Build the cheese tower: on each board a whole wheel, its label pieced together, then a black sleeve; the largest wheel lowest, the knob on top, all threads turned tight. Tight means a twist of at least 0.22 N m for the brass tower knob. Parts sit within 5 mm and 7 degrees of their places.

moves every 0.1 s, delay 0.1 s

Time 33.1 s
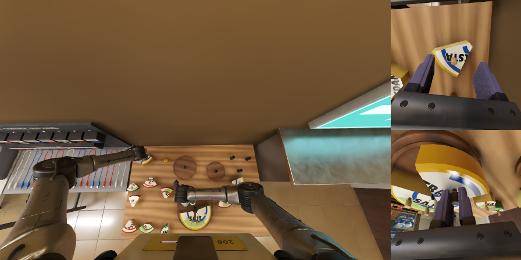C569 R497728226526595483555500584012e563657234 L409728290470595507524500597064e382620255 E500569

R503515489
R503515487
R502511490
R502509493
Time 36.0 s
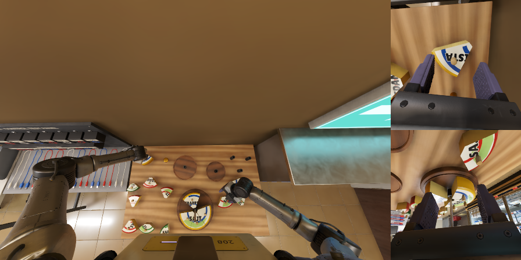C569 R549719230466590474560500420064e621639197 L409728290470595507524500597064e382620255 E500569

R538514507500539502500
R538514508500539502500
R538513509500539502500
R538513508501539503500
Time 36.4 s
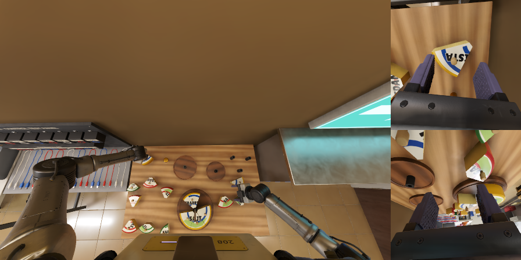C569 R565725233454589497506500400064e625632185 L409728290470595507524500597064e382620255 E500569

R538514507501539502500e493497474
R537513507501536502500e489500476
R530510506501529502500
R522507504501521501500
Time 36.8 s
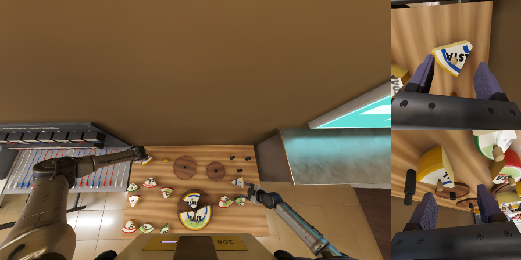C569 R584731237458587526446500416064e623630174 L409728290470595507524500597064e382620255 E500569

R511504502501511500500
R503502500
hold
R499500501500500500500
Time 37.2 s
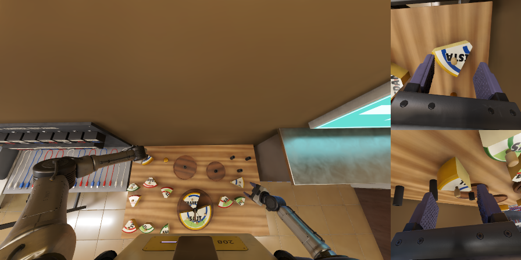C569 R588733238462587533435500424064e621631172 L409728290470595507524500597064e382620255 E500569

R499500500
R498500502500500500467
R489502510
R478505520
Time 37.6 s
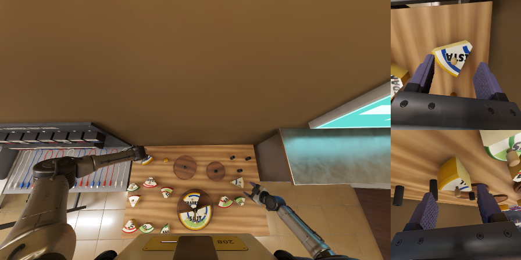C569 R588733238462587533435500424064e621631172 L409728290470595507524500597064e382620255 E500569

R474508523
R478511520
R485514513
R490515509500500500460
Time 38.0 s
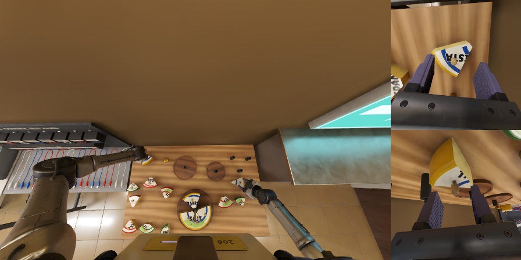C569 R578736247462586533435500424042e613639175 L409728290470595507524500597064e382620255 E500569

R495510504500500500467
hold
hold
R501500500
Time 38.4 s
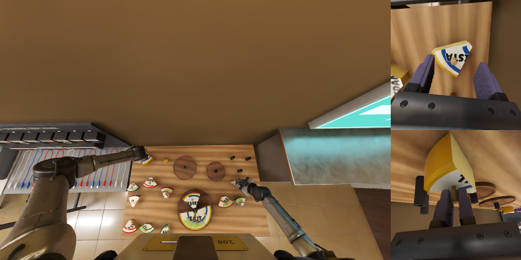C569 R576740249462586533435500424012e610643179 L409728290470595507524500597064e382620255 E500569

hold
R501498500
R501485500
R499468500500499500500
R494452500500496500500e511484480
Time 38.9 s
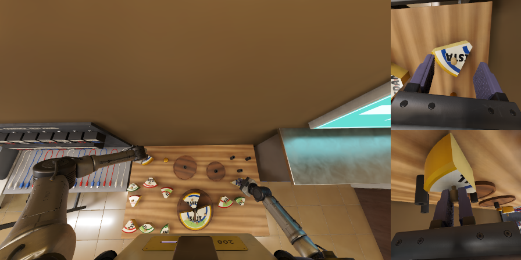C569 R576738249462586533435500424012e611641177 L409728290470595507524500597064e383620255 E500569

R485445501500492500500
R465459501500480500500
R445479501500468500500
R434493501500462501500e495519539
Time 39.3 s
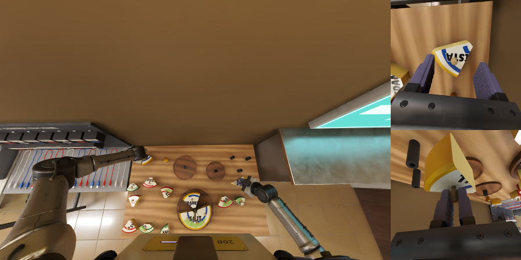C569 R566717249457587524452500412012e617637177 L410728290470595507524500597064e382620255 E500569

R432499500500460501500e485525544
R433500500500459501500e478527548
R434500500500460500500e472527550
R434500500499460500500e464527552
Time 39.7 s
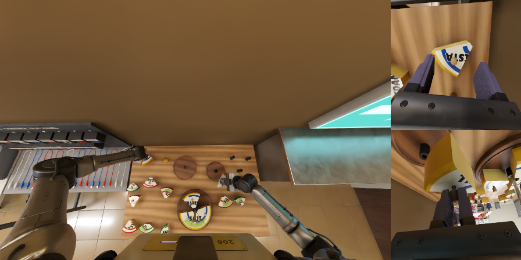C569 R537717249450587496509500400012e608648196 L409728290470595507524500597064e383620255 E500569

R435500500499460500500e457524553
R436499501500460500500e451520554
R436499500500460500500e445515554
R437499498500460500500e440510550
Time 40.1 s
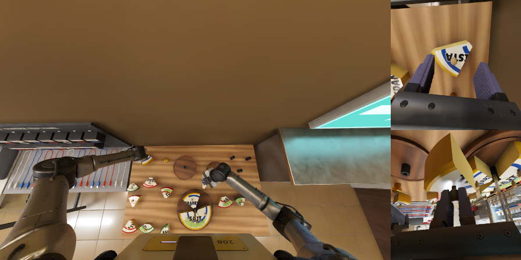C569 R513717249459587471557500418012e593655213 L409728290470595508524500597064e382620255 E500569

R440499494500461500500
R443500485500461500500
R447500476500461500500
R458500464500461500500
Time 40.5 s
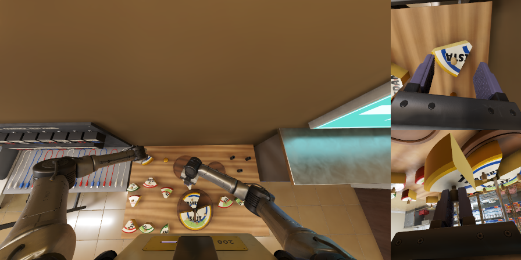C569 R484717245486587452596500471012e560657235 L409728290470595508524500597064e382620255 E500569

R470501455500461501500
R484503446500462501500
R493504443500463500500
R502509451500469500500
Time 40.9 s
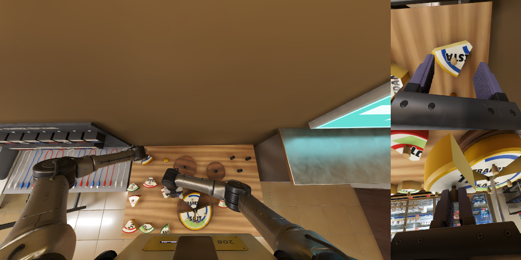C569 R473718228511587451598500522012e546656235 L409728290470595507524500597064e382620255 E500569

R508515465499476500500
R515520480499485500500
R516520490500491500500
R512513496
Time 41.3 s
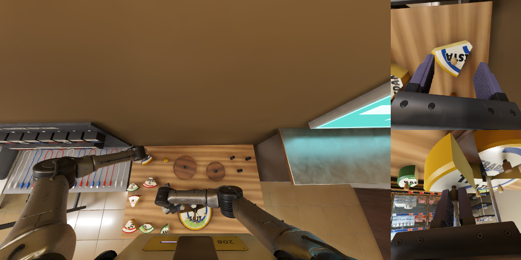C569 R477725211528586459582500557012e541656230 L409728290470595507524500597064e382620255 E500569

R503504499500499500500
hold
hold
R510506498 L502511499500500500467
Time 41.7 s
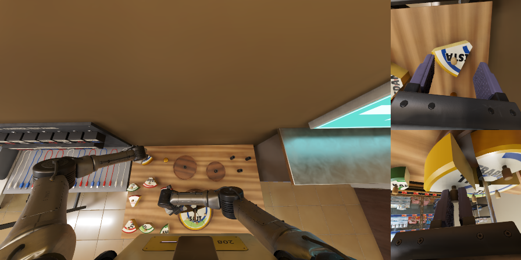C569 R479727211530587460581500559012e541656230 L409728290470595507524500597064e382620255 E500569

R518513495500501500500 L503522499
R522515494 L504524499
R517513495 L501520500
R510510497 L497517501
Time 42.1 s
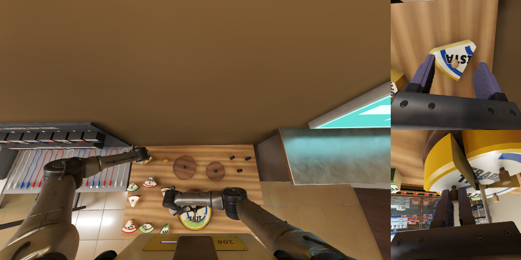C569 R486732209529586459581500558012e547658229 L410736289470595507524500597054e388626255 E500569

R506509498500500500515 L497516500500500500460
R503505500 L498509501500500500460
R500502501 L499503501
hold
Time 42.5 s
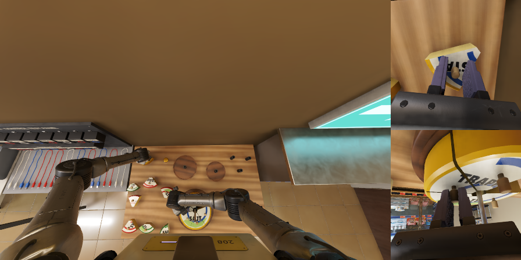C569 R488735208529586459581500558012e548658228 L409741290470595507524500597018e391629255 E500569

hold
hold
R499497500 L500497499
R496486502 L500484499
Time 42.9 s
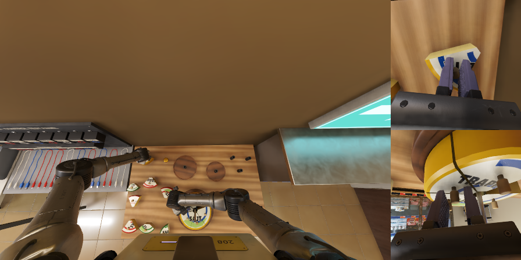C569 R488735208529586459581500558027e548658228 L409741290470595507524500597012e391629255 E500569

R492476507502501501537 L500469500
R494477522506502504500 L504452499500498500500
R503485538512504508500 L513445494500495500500e474470500
R519494550519506512500 L532460483500487500500e490487502
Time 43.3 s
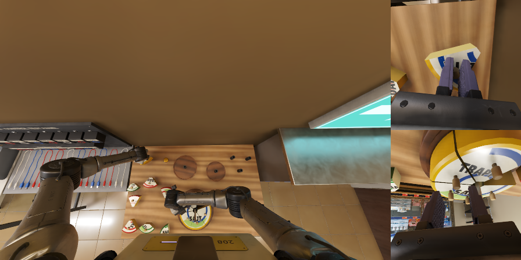C569 R486726214525590464582500557049e554657234 L411725289470595507522500598012e380618254 E500569

R535501553523508514500e561496514 L551481472500479500500e509509503
R551505542525508514500e573493503 L562496465499476500500
R560506531525508514500e578488493 L563500465499475500500
R564506523524507513500e577484485 L561502465500475500500
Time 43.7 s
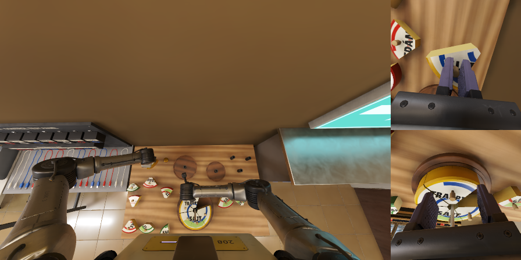C569 R502726234503600496588500547064e583654236 L432717277469595498492500600012e387625255 E500569

R566505520524507511500 L561502465500475500500
R566504519525507511500 L561502466500475500500
R566504519525507510500 L561501466500474500500
R567504519525507509500 L561501465500474499500
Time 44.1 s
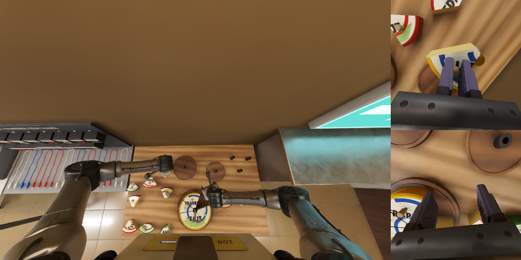C569 R526728242489596527592500538064e605647229 L454718264471595488461500592012e398635254 E500569

R566503519526507509500 L560501466500475499500e539527487
R568503519526507508500 L561501467500475500500e542526486
R568502519526507507500 L562501467500475500500e544525482
R565502518525507506500e514489482 L562501466500475500500e544523478
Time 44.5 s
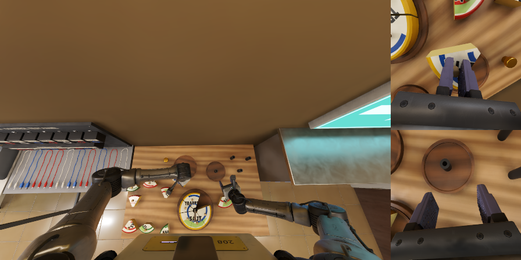C569 R555729250482577561596500528064e623638215 L481718250478595478429500571012e415647248 E500569

R560501516524507505500e506494490 L562501466500475499500e545520475
R548501513519506504500 L561500467500475499500e545518473
R533500509513504503500 L558501468500475500500e544514472
R517500505507502502500 L546507470500478500500
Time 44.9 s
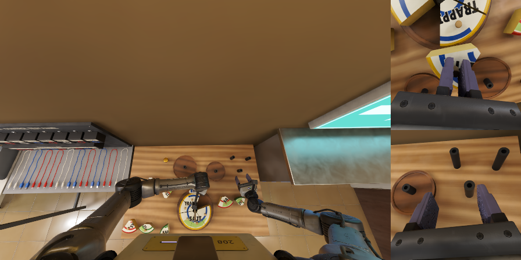C569 R580730257484551584598500519064e627635210 L507719235488595472408500540012e434656237 E500569

L530514473500483500500
L509519478500488500500
L495520484500493499500
L493514492
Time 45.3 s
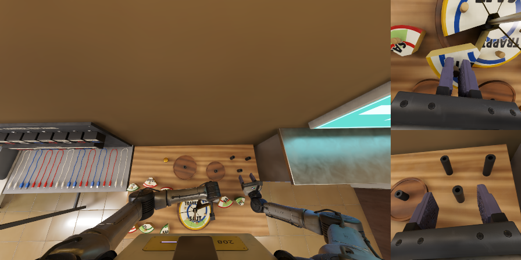C569 R585730258484546588598500518064e626635210 L521724223495595469401500514012e445659226 E500569

L497505497
L500500500
hold
hold
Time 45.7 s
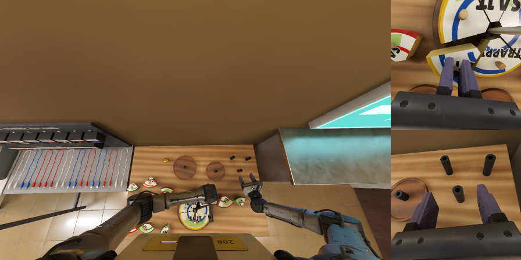C569 R584730258484546588598500517064e626635210 L519728221497595469401501512012e443660224 E500569

hold
R499512508500500500478 L494507495500498500500
R497523515 L488514490500496501500
R495524519 L486515488500496501500
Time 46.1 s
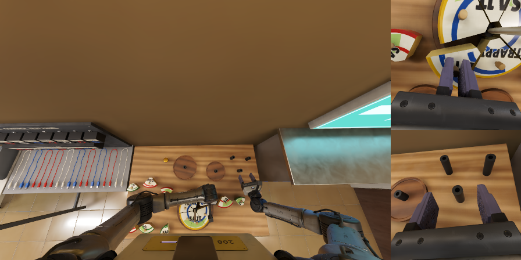C569 R585732259484546588598500517064e625636211 L519729220497595469401501511012e443660223 E500569

R497520517 L490511491500497500500
R499516516 L494509494
R497513515500500499460 L496508497500500500515
R498507509500500499460 L499505499
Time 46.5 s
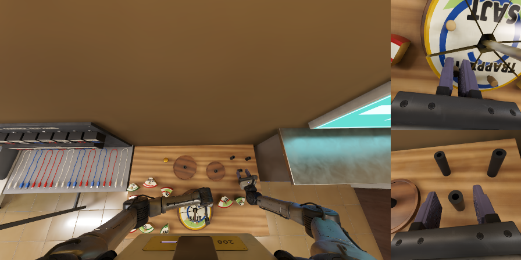C569 R583741268484545588598500518043e615644216 L514734216498595469400500507012e440660220 E500569

R500502503500500500461
hold
hold
hold
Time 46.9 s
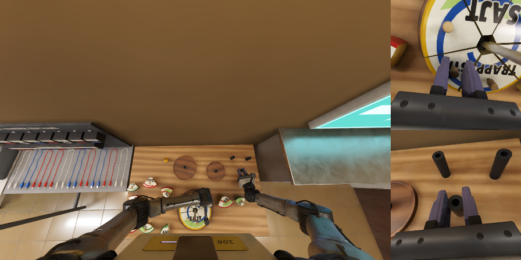C569 R582743269484545588598500518022e614645216 L514736216497595469400500507027e440661219 E500569

R500497500 L501497501
R500483500 L503486504500499500500
R500467500 L504474508499497500537e493499508
R498449498500501500500 L498469516496490500500
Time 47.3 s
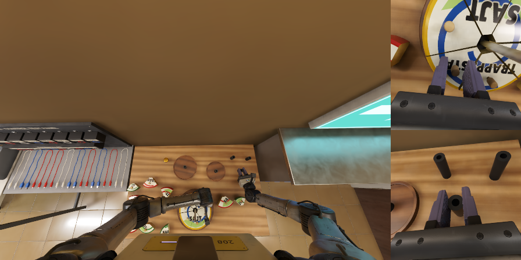C569 R582738269485546588598500517022e620640215 L514731217498595469400500506027e439660221 E500569

R492438495501502500500 L488471524492482499500
R479439485501504500500e527472490 L476475532488473498500
R466447476501506500500 L469480538485466497500
R457454469501508501500 L465487542484463495500
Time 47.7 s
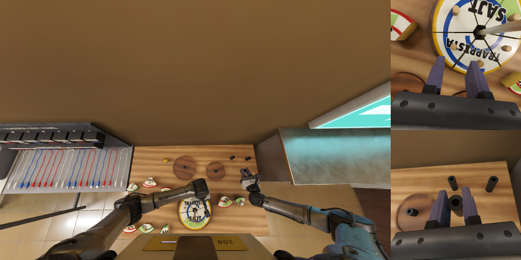C569 R579716266488546588599500514022e631630211 L510721226508591460402501482040e430659222 E500569

R454458465501509501500 L466494542484463492500
R453459465501510500500 L468502543486463490500
R454460466500510500500 L468509543488463489500
R454460465500510500500e473525478 L468516544490463487500
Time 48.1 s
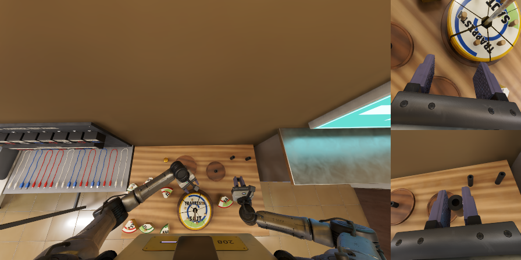C569 R557695251500546589600500500022e627634201 L495718247547576455430500428064e413656216 E500569

R453459464501509500500 L468521545492463486500
R453459465501509500500 L469523544494464486500
R453459464501510500500 L471522541496467486500
R453460464501510500500 L477518532498474489500
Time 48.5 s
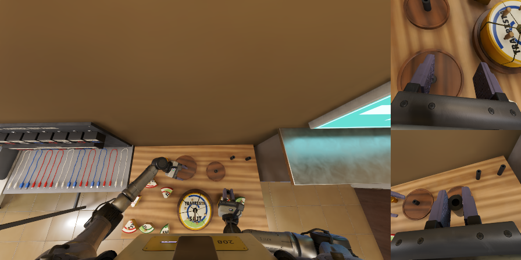C569 R540680237511546588599500488022e616643193 L483725263576561477471500404064e412656213 E500569

R453460464500510500500e439514442 L484512523500482492500
R455463465500509500500e436501430 L493507512500490496500
R457469466500508500500e438492435
R462481472501506500500e449490453
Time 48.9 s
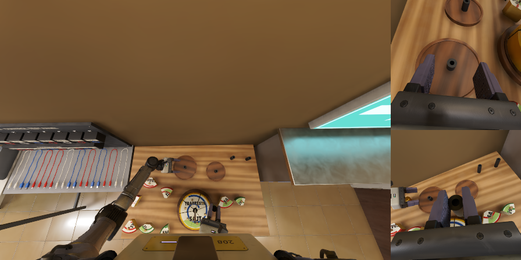C569 R519661221524546585596500473022e584648164 L475731274587550499499499400064e417657212 E500569

R468493476501504500500e459488464
R472501479501503500500e468490475 L500500500
R476505481500502500500e475494486
R485504490
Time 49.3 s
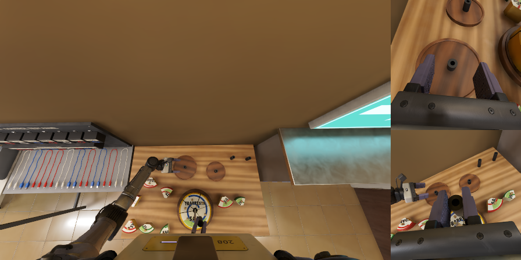C569 R507658212530545584594500467022e572644153 L475730274587550499499500400064e416657212 E500569

hold
hold
R501500500
R500501499
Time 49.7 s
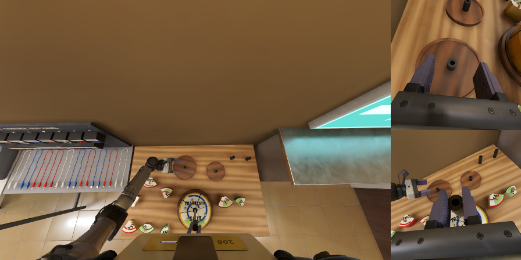C569 R503659209530545584594500466022e568644152 L475731274587550499499500400064e416657212 E500569

R500505499
R499510499
R500513499
R500513500
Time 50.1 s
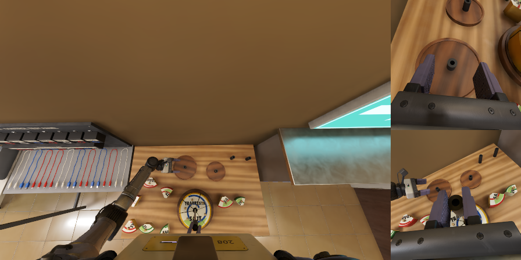C569 R503662208530545584594500466022e569644153 L475731274587550499499500400064e416657212 E500569

R500513500
R500512500
R500508500
hold
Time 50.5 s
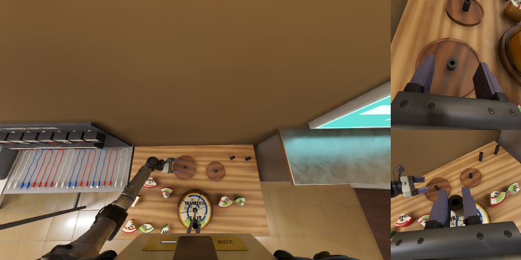C569 R503667208530545584594500466022e569645154 L475731274587550499499500400064e416657212 E500569

hold
hold
R500513499
R500527499
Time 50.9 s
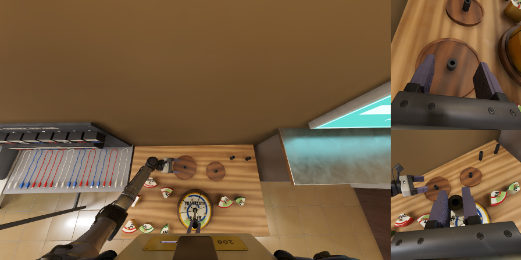C569 R503668208530545584594500466022e569645154 L475731274587550499499500400064e416657212 E500569

R500537500
R500540500e498508512
R500541500e496508513
R500542500e494507511
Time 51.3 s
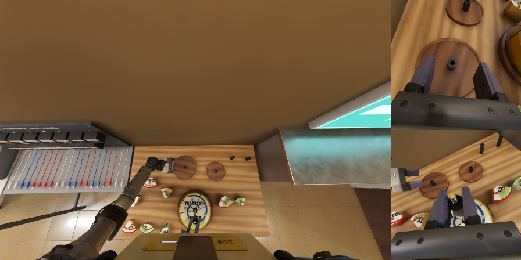C569 R503684209530545584594500466022e568647157 L475731274587550499499500400064e416657212 E500569

R500542499e492507510
R501542500e490507511
R501542500e488506511
R500542499e485506512
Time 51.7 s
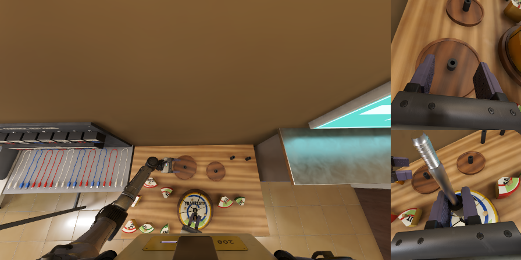C569 R503705209530545584594500466021e564651164 L475731274587550499499500400064e416657212 E500569

R500541499e483507513
R501540499
R501532499
R500523499
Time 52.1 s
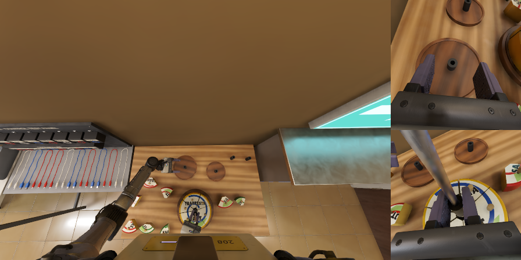C569 R503720209530545584594500466021e558653168 L475731274587550499499500400064e416657212 E500569

R501516499
R501512499
R501507499
hold
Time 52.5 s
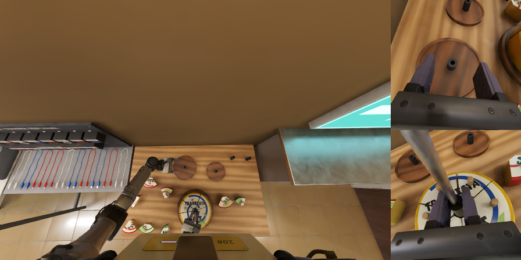C569 R503726209530545584594500466021e553654171 L475731274587550499499500400064e416657212 E500569

hold
hold
L507515500500500500478
R500500499 L513530501
L518535501
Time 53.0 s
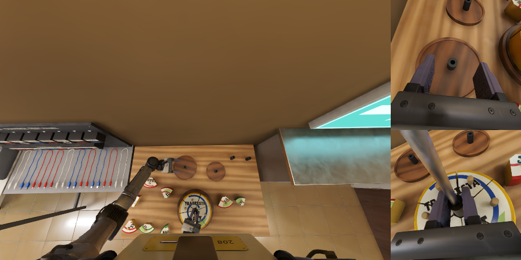C569 R503726208530545584594500466021e553654171 L477735274587550499499500400064e422658216 E500569

R501501500 L517532500
R501507499 L517524499
R501512499500500500520 L516517500500500501460
R501509499 L509509500500500501460
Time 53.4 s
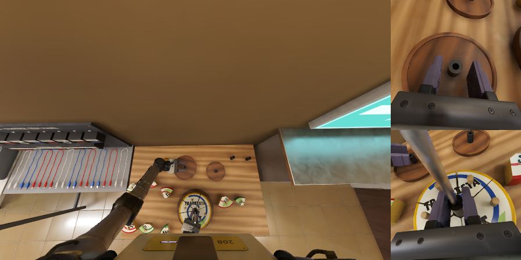C569 R503728209530545584594500467021e550654172 L484747274587550499499500400038e435659226 E500569

L503503499500500500467
R500502500
hold
hold
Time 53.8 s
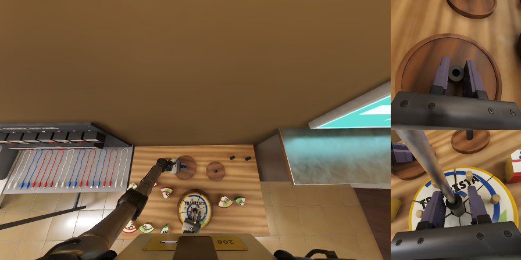C569 R503730208530545584594500466041e550654173 L486748274587550499499500400023e436659227 E500569

R499498498 L500498500
R496493489 L499485500
R493488479 L500469500
R492485474499500500500 L500456497500501500500e463499465
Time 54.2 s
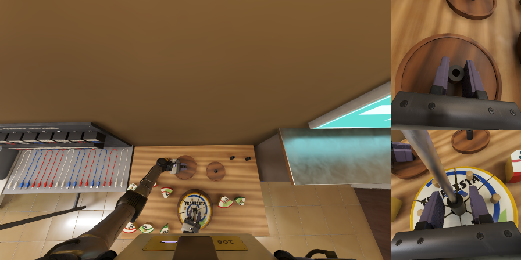C569 R503729207530545584594500466041e550654172 L486746274587550499499500400023e433659224 E500569

R495485474 L501447497
R505485472497500501522 L503441492501504499500
R522486466493500503500 L506437481500510499500
R540488467490500504500 L510435472500515499500
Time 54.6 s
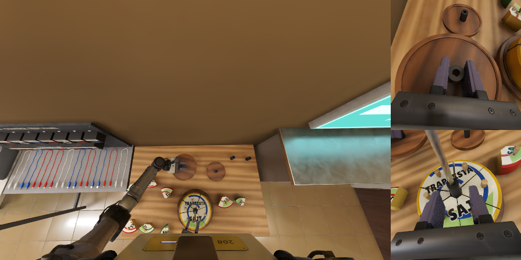C569 R502722194529549582594500466042e557650161 L486721271586551496495500400023e413656208 E500569

R553489477488500504500 L512435468500517499500
R558492493486500505500 L511437465500518499500
R559495511486500505500e571486504 L510437464500519499500
R556498527487500505500 L510437464499520499500
